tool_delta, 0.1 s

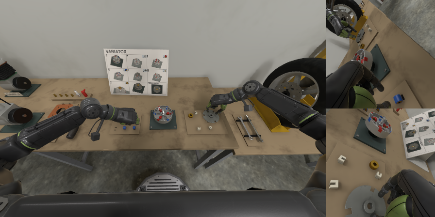R 295 519 388, -1 100 0, -95 -1 31, 19, tips 15 23 124, 15 71 125, 6 43 74, -10 40 66, -21 39 60. L -161 506 298, 1 96 29, -100 1 -2, 10, tips 15 -29 124, 15 -65 126, 7 -44 74, -10 -40 66, -21 -39 59. Base. Head -1 51. Camera 1352, 0 78 62, 100 0 0

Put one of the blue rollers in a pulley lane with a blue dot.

R500500500500500500499t500500500i500499500m500500500r500499499l500500500 L504505505499499498499t500499500i500500500m499500500r500500500l501500499 B500500500
